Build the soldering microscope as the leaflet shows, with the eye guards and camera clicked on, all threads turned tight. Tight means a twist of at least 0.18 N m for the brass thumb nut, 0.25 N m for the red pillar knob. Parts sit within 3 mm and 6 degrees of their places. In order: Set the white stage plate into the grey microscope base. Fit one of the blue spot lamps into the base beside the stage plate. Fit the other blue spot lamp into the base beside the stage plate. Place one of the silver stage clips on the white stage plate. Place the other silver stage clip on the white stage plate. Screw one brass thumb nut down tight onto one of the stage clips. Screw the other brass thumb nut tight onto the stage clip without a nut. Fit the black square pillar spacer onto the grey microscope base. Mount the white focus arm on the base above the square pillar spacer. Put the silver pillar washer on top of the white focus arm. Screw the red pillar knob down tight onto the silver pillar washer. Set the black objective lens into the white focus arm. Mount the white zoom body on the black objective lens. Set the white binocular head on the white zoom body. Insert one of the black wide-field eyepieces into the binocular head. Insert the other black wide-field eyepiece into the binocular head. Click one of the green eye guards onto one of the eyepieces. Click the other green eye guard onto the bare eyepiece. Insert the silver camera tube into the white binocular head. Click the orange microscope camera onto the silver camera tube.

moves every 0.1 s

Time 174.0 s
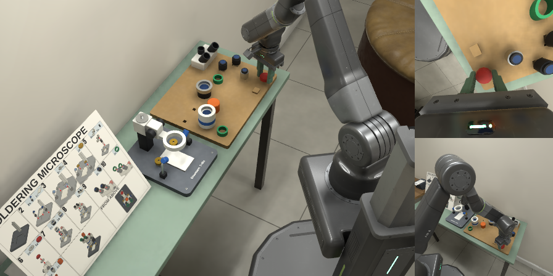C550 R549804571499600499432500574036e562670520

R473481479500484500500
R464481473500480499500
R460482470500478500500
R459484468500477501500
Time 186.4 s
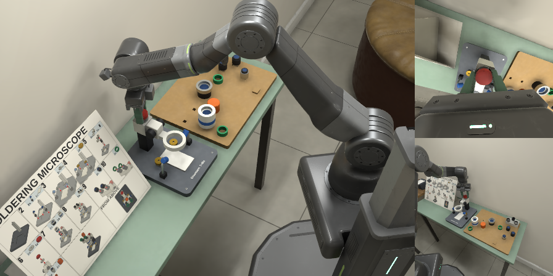C550 R451774499500600500521500598036e526669468

R503499499500558500500
R503499499500558500500
R503499499500559499500
R503499499500559499500
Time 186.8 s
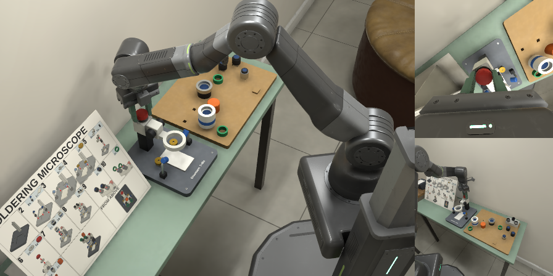C550 R452774499500600500589500545036e526669468

R502499498500558500500
R502499498500558500500
R502499498500558500500
R502499498500558500500
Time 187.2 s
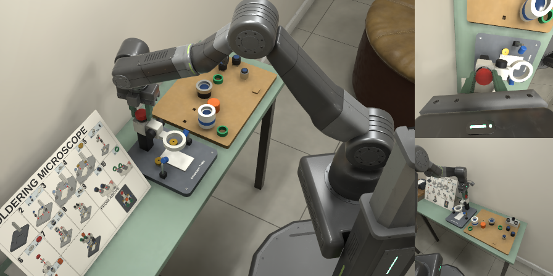C550 R452775499500600500592500460036e526669468

R501499498500558500500
R501499498500558500500
R501499499500558500500
R501499499500554500510
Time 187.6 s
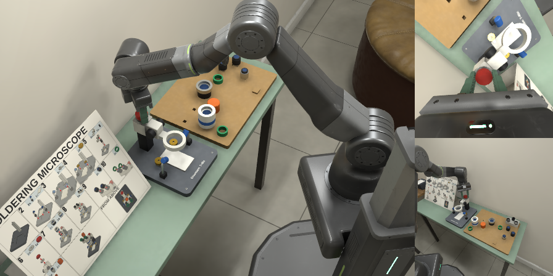C550 R452775499500600500528500404036e526669468

R501498499500534500506
R501498499500513500500
hold
hold
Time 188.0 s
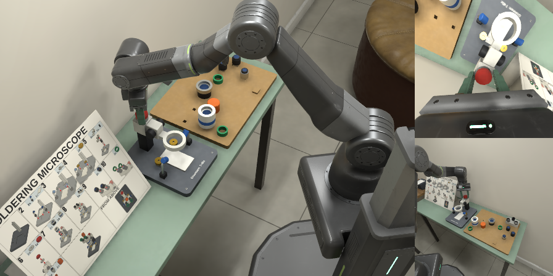C550 R452774499501600500507500400042e526669468

hold
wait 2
R500500500500476500500
R500500500500451500500
R501499500500443500500
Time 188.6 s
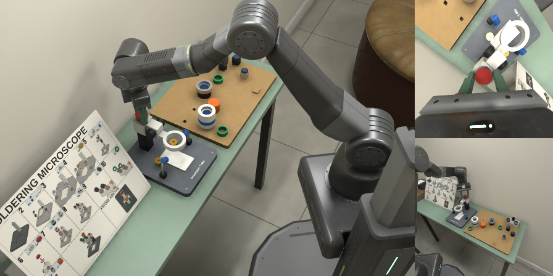C550 R452775499501600500542500409042e526669468

R502499500500442500500
R501499500500442500500
R501499500499442500500
R501499499499442500500
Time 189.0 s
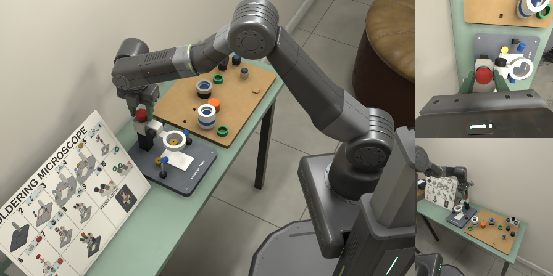C550 R452774499500600500597500475042e526669468

R501499500500442500500
R501499500500442500500
R501500500500442500500
R501500500500442500500
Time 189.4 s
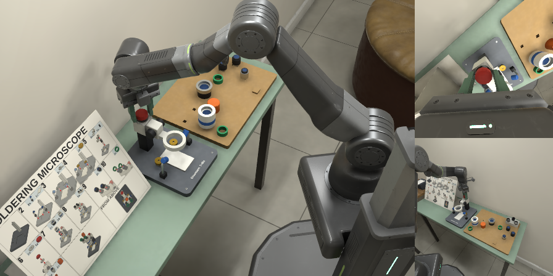C550 R452774499500600500581500559042e526669468

R501499499500442500500
R501499499500442500500
R501499500500441500500
R501499500500441500500
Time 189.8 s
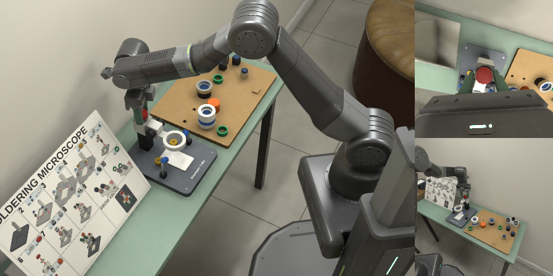C550 R452774499500600500505500600042e526669468

R501499500500442500500
R501499500500442500500
R501499500500442500500
R501500500500442500500
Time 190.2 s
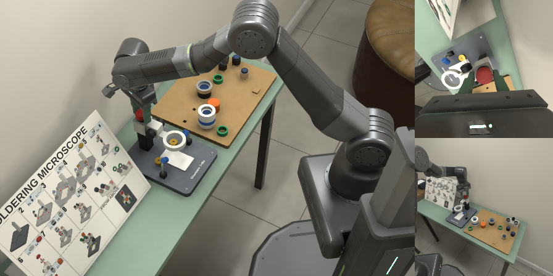C550 R452774499500600500434500575042e526669468

R501500500500442500500
R501499500500442500500
R501499500500442500500
R501499500500442500500
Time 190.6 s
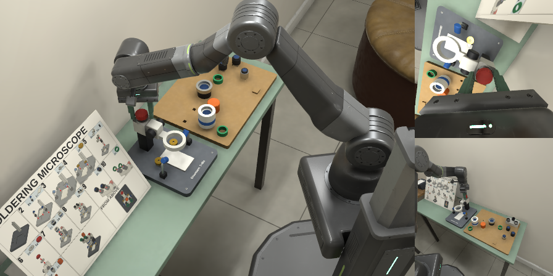C550 R452774499501600500401501486042e526669468

R501499499500442500500
R501499499500442501500
R501499500500446501488
R501499500500466500500
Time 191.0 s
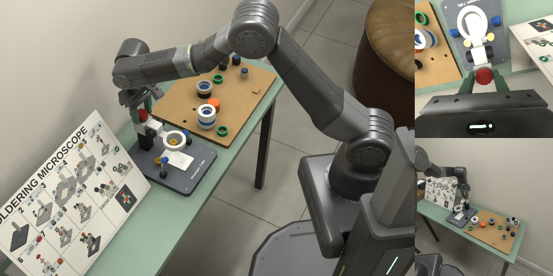C550 R452774499500600500446500416042e526669468

R500500500500487500500
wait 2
R501499500500500500500
hold
R501499500500500500490
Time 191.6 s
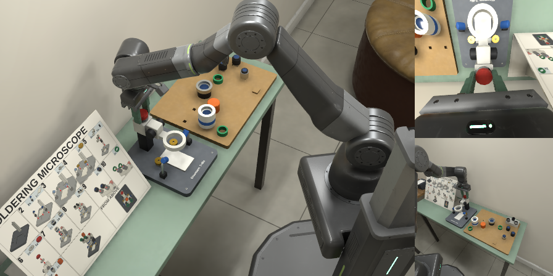C550 R452774499500600500456500410037e526669468

hold
hold
R501499500500525500500
R501499500500549500500
R501499500500557500500
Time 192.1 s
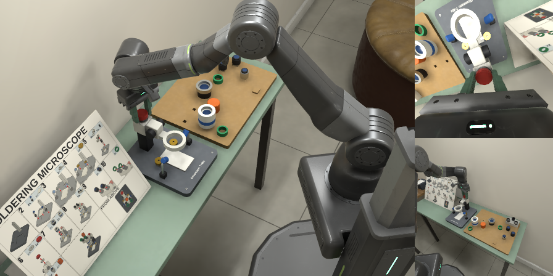C550 R452774499500600500420500440036e526669468

R501499500500558500500
R501499500500558500500
R501499500500558500500
R501499500500558500500
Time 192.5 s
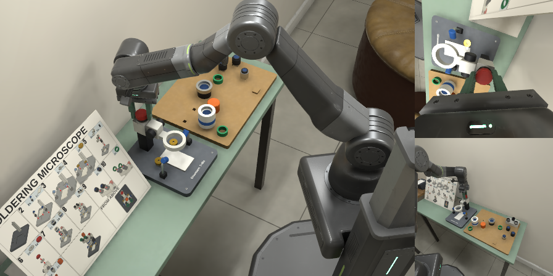C550 R452774499500600500403500523036e526669468

R502499500500559500500
R502499500500559500500
R502499500500558500500
R502499500500558500500
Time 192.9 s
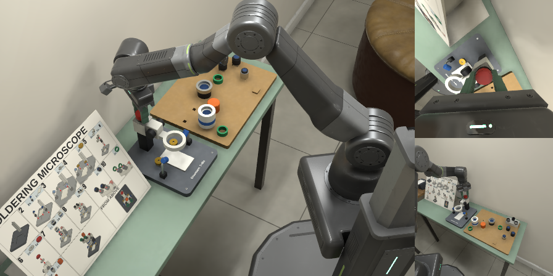C550 R451774499500600500447500585036e526669468

R502499500500558500500
R503499500500558500500
R503499500500558500500
R503499499500558500500
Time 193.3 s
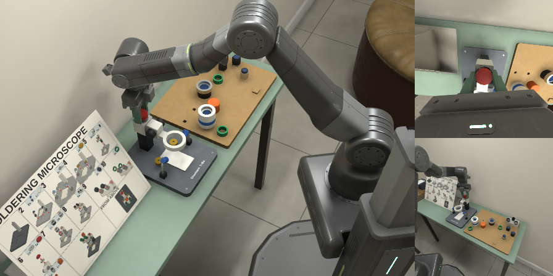C550 R451774499500600500542500591036e526669468

R503499499500559500500
R503499499500559500500
R502499499500558500500
R502499499500558500500
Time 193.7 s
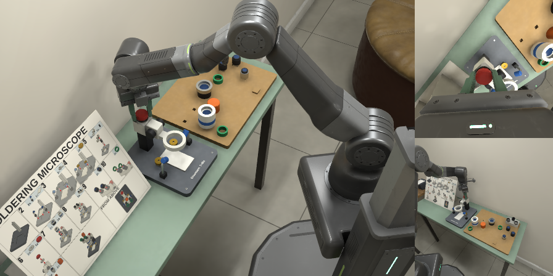C550 R452775499500600500597500525036e526669468

R502499498500558500500
R502499498500558500500
R502499498500558500500
R501499498500558500500
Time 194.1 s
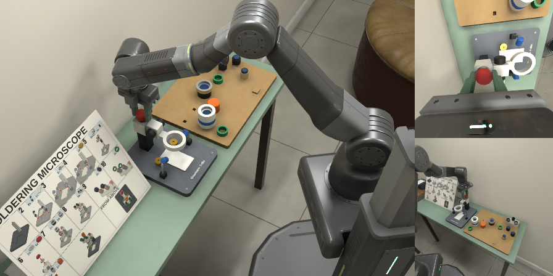C550 R452775499500600500581500441036e526669468

R501499499500558500500
R501498499500558500500
R501498499500554500510
R501498499500535500506
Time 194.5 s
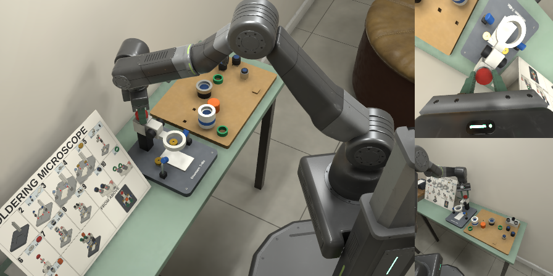C550 R452775499500600500513500401036e526669468

R501498499500513500500
hold
R501499499500500500500
R501500500
hold
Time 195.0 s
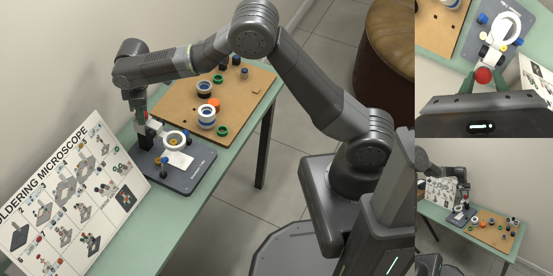C550 R452774499500600500507500400042e526669468

hold
hold
R501499500500476500500
R501499500500451500500
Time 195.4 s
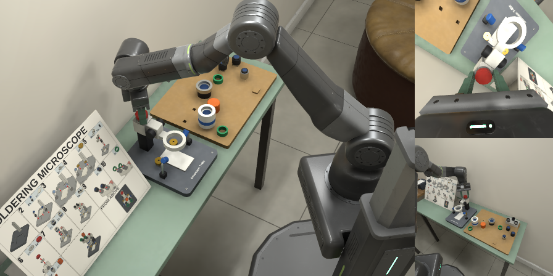C550 R452774499500600500532500405042e526669468

R501499500500442500500
R501499500500442500500
R501500500500442500500
R501500499500442500500
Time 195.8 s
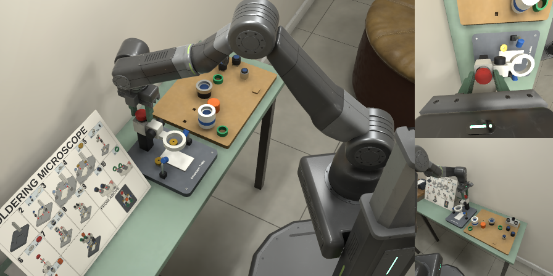C550 R452774499500600500593500464042e526669468

R501499499500442500500
R501499500500442500500
R501499500500442500500
R501499500500442499500
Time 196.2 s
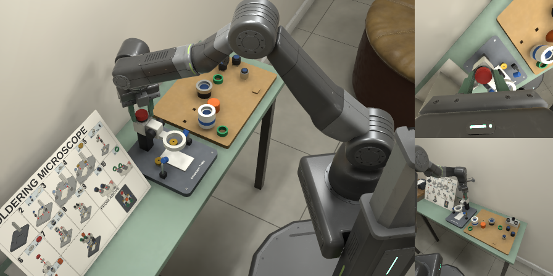C550 R452774499500600500587500550042e526669468

R501499500500442499500
R500500500500442500500
R501499500500442500500
R501499500500442500500
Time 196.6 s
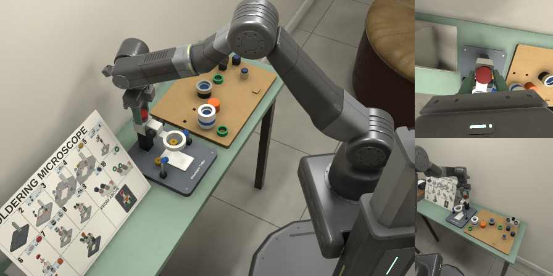C550 R452774499500600500517500599042e526669468

R501499500500442500500
R501499500500442500500
R501499499500442500500
R501499499500442500500
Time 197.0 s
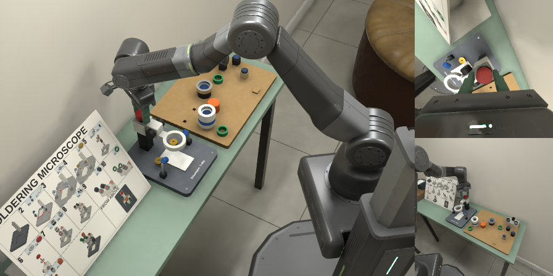C550 R452774499500600500434500576042e526669468

R501500500500442500500
R501500500500442500500
R501499500500441500500
R501499500500441500500
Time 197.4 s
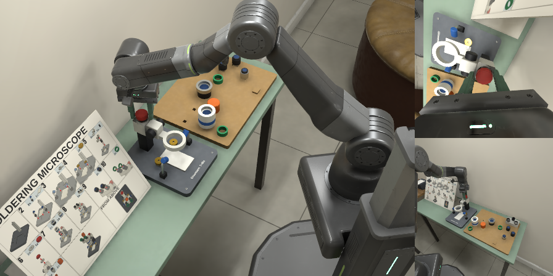C550 R452774499500600500400500496042e526669468

R501499500500442500500
R501499500500442500500
R501499500500442500500
R501499500500446500488
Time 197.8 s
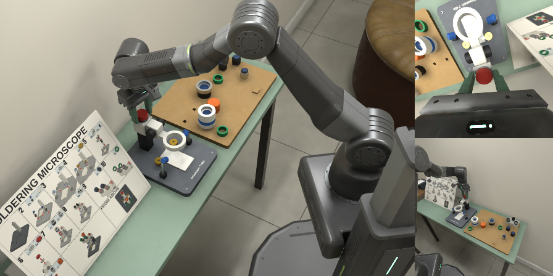C550 R452774499501600500439500421042e526669468

R501499500500466500500
R501499499500487500500
hold
R501500500
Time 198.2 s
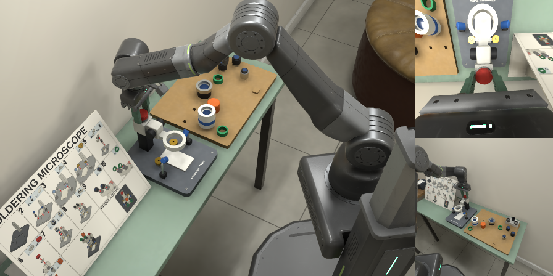C550 R452774499501600500456500410037e526669468

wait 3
R501500500500500501490
hold
hold
R501500500500525500500
R501500500500549500500
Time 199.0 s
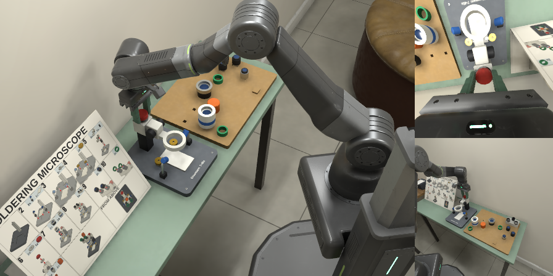C550 R452774499500600500435501424036e526669468

R501500500500557500500
R501500500500558501500
R501500500500559501500
R501500500500558501500
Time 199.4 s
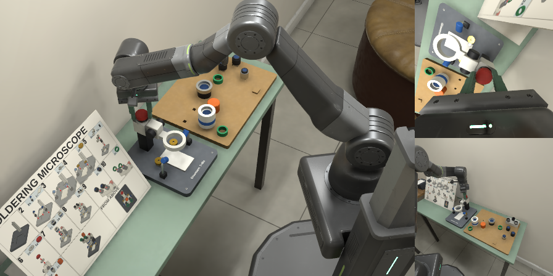C550 R452774499501600500400501502036e526669468

R501499500500558501500
R502499500500558501500
R502499500500558501500
R502499500500559500500
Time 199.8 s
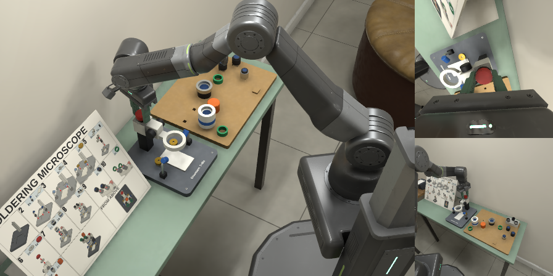C550 R451774499500600500438501578036e526669468

R502499500501559500500
R502499500501558500500
R503499500501558500500
R503499500501558500500
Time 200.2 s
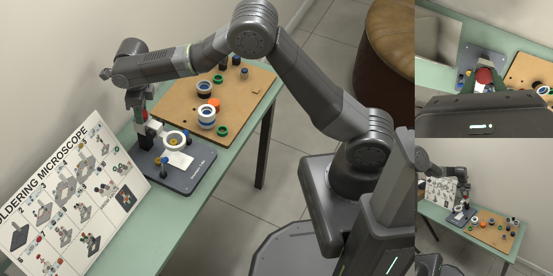C550 R451774499500600500521500598036e526669468

R503499499501558500500
R503499499501558500500
R503499499500558500500
R502499499500558500500
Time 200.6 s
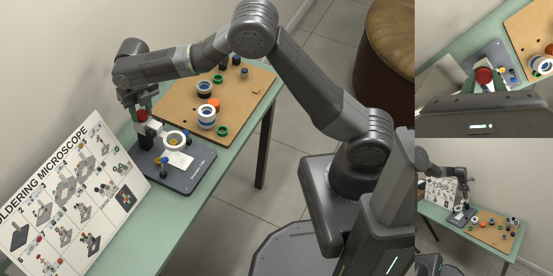C550 R452774499500600500589500546036e526669468

R502499499500559499500
R502499498500559500500
R502499498500558500500
R502499498500558500500
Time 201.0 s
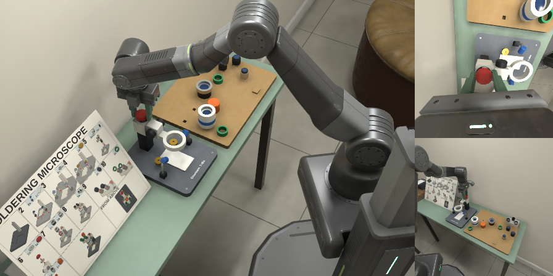C550 R452775499500600500592500460036e526669468

R501499498500558500500
R501499498500558500500
R501499499500558500500
R501499499500554500510
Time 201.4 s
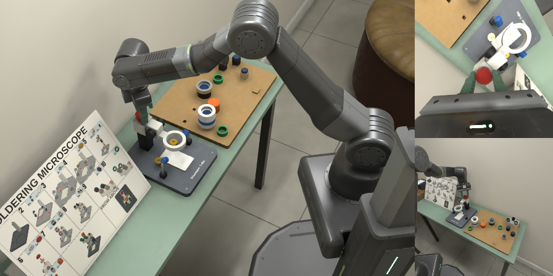C550 R452775499500600500528500404036e526669468

R501499499500534500506
R501499499500513500500
hold
hold
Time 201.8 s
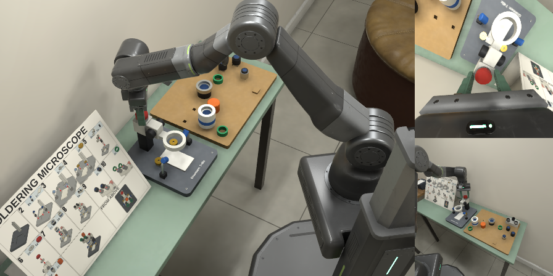C550 R452775499501600500507500400043e526669468

hold
hold
hold
R501499500500476500500
R501499500500452500500
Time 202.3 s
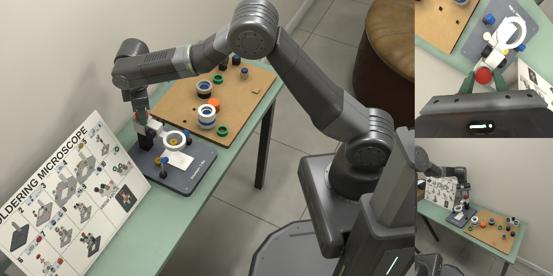C550 R452774499501600500532500405042e526669468

R501499500500444500500
R501499500500444500500
R501499500499443500500
R501499500499443500500
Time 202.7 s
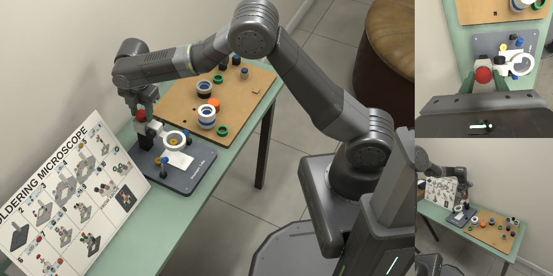C550 R452774499500600500593500462042e526669468

R501499500500443500500
R501499499500443500500
R500499499500444500500
R500500500500444500500
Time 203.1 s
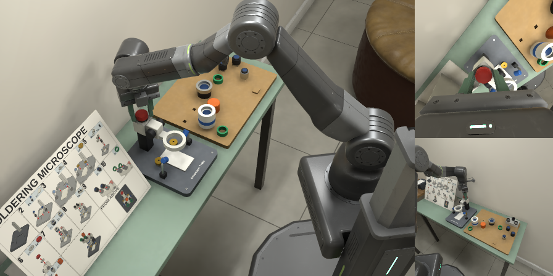C550 R452774499500600500589500545042e526669468

R501500500500443500500
R501499500500443500500
R501499500500443500500
R501499500500443500500
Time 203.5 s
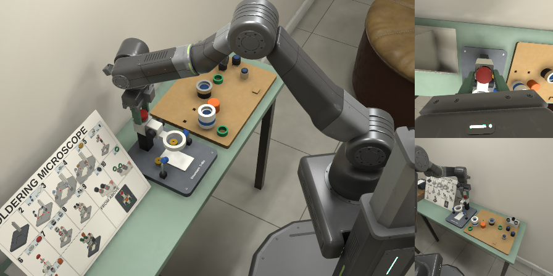C550 R452774499500600500523500597042e526669468

R501499500500443500500
R501499500500444500500
R501499500500444500500
R501500500500443500500
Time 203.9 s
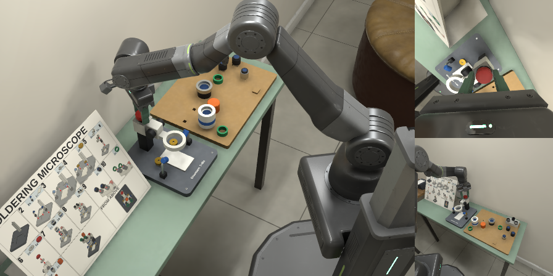C550 R452774499500600500441500581042e526669468

R501500500500443500500
R501499500500443500500
R501499500500443500500
R501499499500444500500
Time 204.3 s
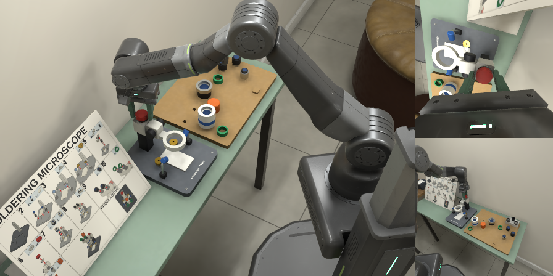C550 R452774499501600500400501508042e526669468

R501499499500444500500
R501499500500447500488
R501499500500467500500
R501499500500488501500
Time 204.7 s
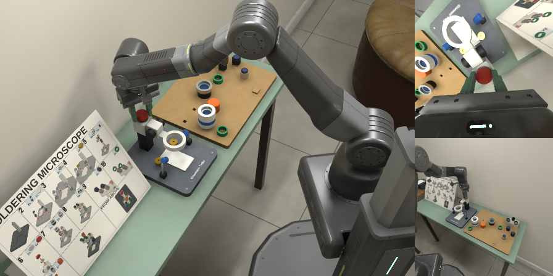C550 R452774499501600500414501449037e526669468

hold
R501499500500504500500
R501499500500525500500
R501499500500546500490
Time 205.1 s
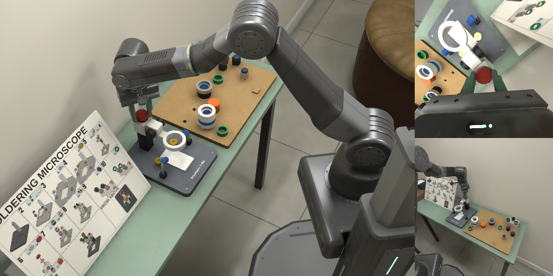C550 R452774499500600500404500472036e526669468

R501499500500555500500
R501499500500556500500
R502499500500556500500
R502499500500557500500
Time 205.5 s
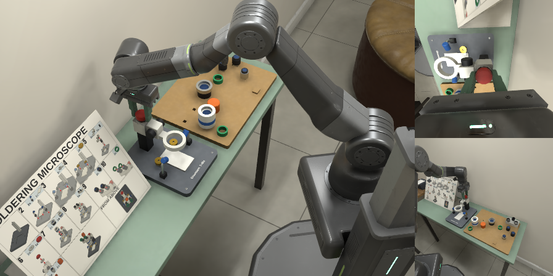C550 R452774499500600500415500553036e526669468

R502499500500557500500
R502499500500556500500
R502499500500556500500
R502499500500557500500
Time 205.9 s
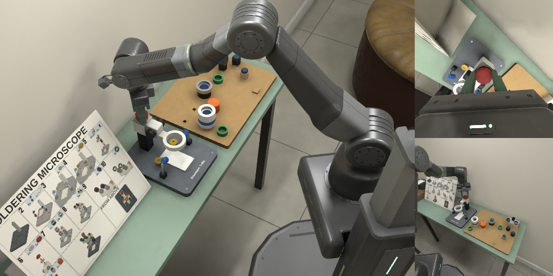C550 R452774499500600500485500599036e526669468

R502499499500557500500
R502499499501557500500
R502499499501557500500
R502499499500557500500
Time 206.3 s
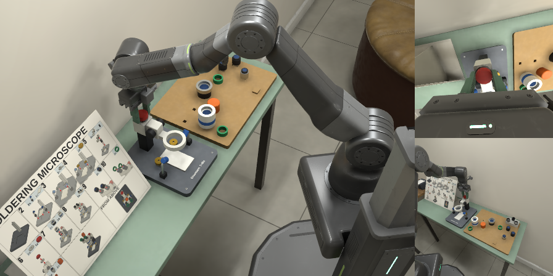C550 R452774499500600500566500575036e526669468

R502499499500556500500
R502499499500556500500
R502499499500557500500
R502499499500557500500
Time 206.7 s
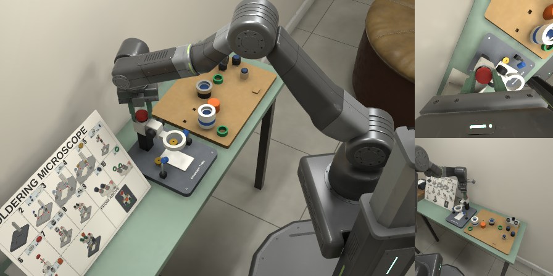C550 R452775499500600500600500500036e526669468

R502499499500557500500
R502499499500558500500
R502499499500558500500
R502499499500555500500
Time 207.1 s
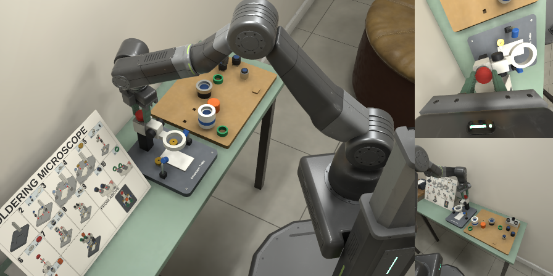C550 R452775499500600500568500426036e526669468

R502499500500536500500
R502499500500515500490
R502499499500504500490
R501499499500502500490
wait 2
